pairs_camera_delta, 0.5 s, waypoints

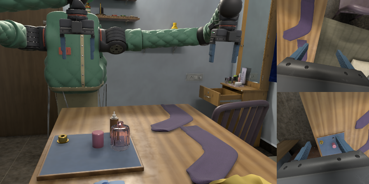R -210 -127 789, -3 97 22, 98 -2 20, 83. L 349 -134 930, -5 97 24, 97 -1 22, 93. Base. Camera 324, 2 -98 -22

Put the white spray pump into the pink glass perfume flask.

R: position x=+39 y=+30 z=-27 rotation rx=-0.2 ry=+4.5 rz=+0.8 grip=-54 | L: position x=-93 y=+48 z=-79 rotation rx=+13.1 ry=-15.0 rz=+9.6 grip=-10 | base forward=+0 left=+0 turn_left=+0.0
